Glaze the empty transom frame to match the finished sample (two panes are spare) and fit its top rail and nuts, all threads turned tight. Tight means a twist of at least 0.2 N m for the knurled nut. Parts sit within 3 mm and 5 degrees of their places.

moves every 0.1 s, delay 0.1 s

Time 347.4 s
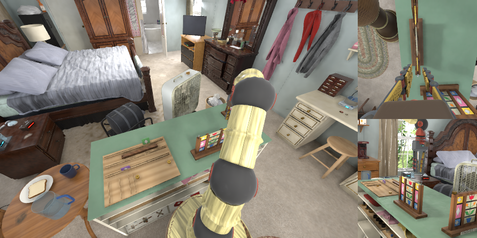C543 R588658420501600500461500592030e552552328

R467489497
R458502495
R451510494
R448516493
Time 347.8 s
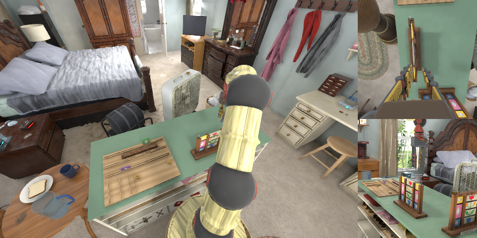C543 R573655419501600500461501592030e546548324

R448516494
R449517494
R449517494
R448517494
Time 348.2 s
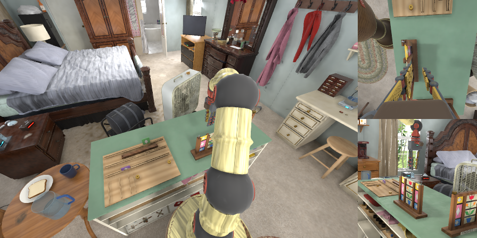C543 R551663417502600500461501592030e538547323

R448517494
R448516494
R448516494
R448517494
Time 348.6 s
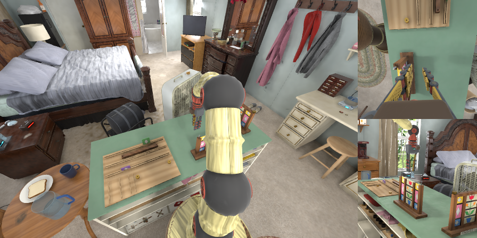C543 R529671416501600500461501592030e530548324

R448517495
R448516495501499501500
R448516494
R448517494
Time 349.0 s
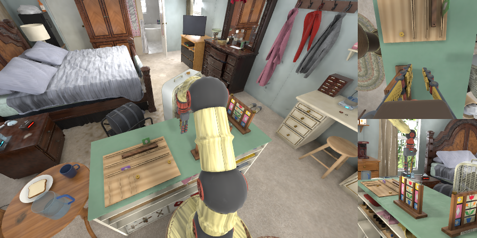C543 R507679414501600500460500592030e522551326

R448517494
R448517495
R448517495
R448517495
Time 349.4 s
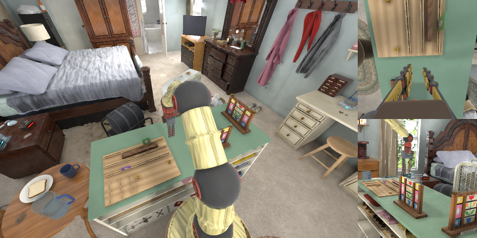C543 R484687412501600500460500592030e512555330

R448516495
R448516494
R448516495
R449517495500499502500
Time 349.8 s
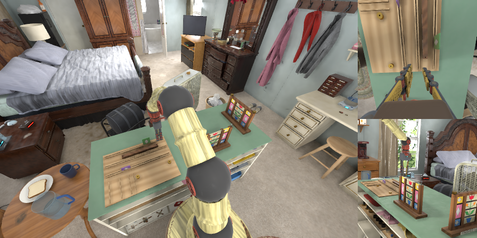C543 R462695410501600500460500592030e501561333

R450518496
R456521496
R463523497501500501500
R473523498
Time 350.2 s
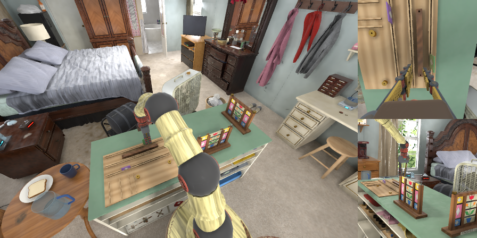C543 R442704409501600500459500591030e489569337

R482520498
R492515499
R498510500
R501504500
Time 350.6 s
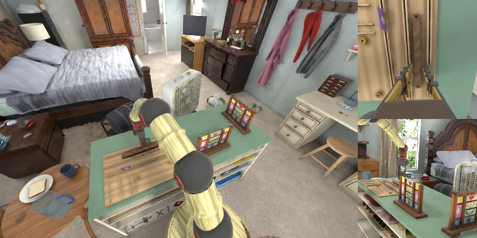C543 R435712408500600501459499591030e483576339

hold
hold
R501499499
hold
R501499500
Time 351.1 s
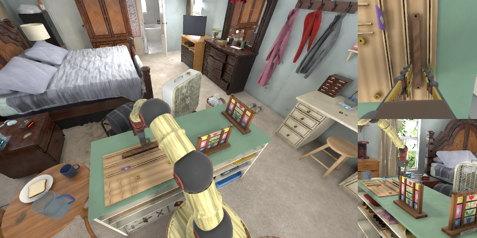C543 R435713408500600501459499591030e483577340

R502499501
hold
hold
hold
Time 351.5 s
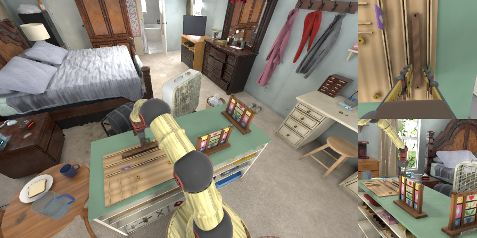C543 R435713409500600501459499591030e483577340

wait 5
R502498499
hold
hold
hold
R501503499
R501509499500501499500
R501511499
